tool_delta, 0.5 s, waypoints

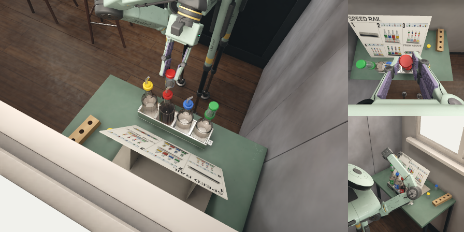R 18 481 384, -26 82 -52, -90 0 44, 30. Base. Camera 847, 5 90 44, 100 -5 0

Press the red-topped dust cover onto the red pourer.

R495501506499499501470 B500500500
